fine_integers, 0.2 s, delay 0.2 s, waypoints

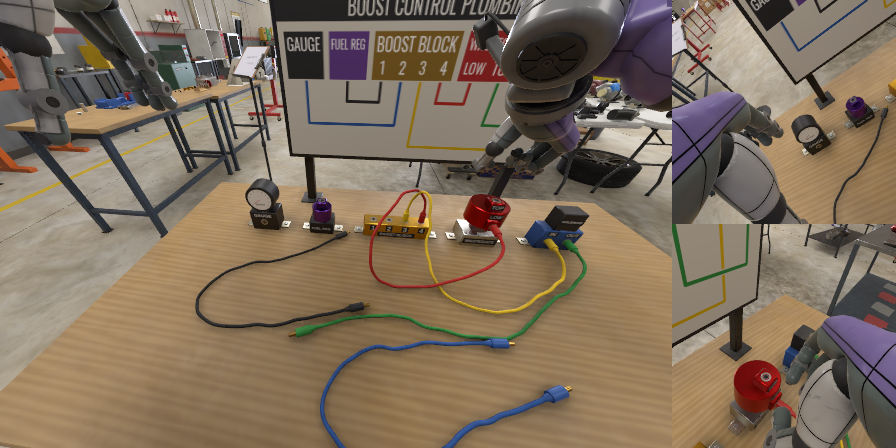R 565 -219 1066, 36 12 -92, 29 -96 -1, 14, tips 17 27 106, 17 68 108, 7 43 74, -10 40 66. L 404 233 1180, 0 0 -100, -100 0 0, 96, tips 15 12 123, 21 -106 124, 4 -106 125, -13 -107 122. Base. Camera 196 9 1229, 77 8 -63, 10 -100 0
56541,-21926,106567,-29849,-4445,-5879,1381,1671,2661,10643,1723,6775,10775,664,4308,7359,-998,4037,6594,40449,23273,118017,-22211,22213,-6,9600,1503,1204,12307,2109,-10568,12423,399,-10622,12529,-1253,-10690,12154,0,0,0

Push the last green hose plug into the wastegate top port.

52824,-13805,109924,-27057,-11093,-5486,1437,1615,2624,10622,1707,6789,10756,664,4308,7366,-996,4044,6490,40470,23255,117992,-22215,22211,-3,9600,1503,1204,12307,2109,-10568,12423,399,-10622,12529,-1253,-10690,12154,32,-9,7
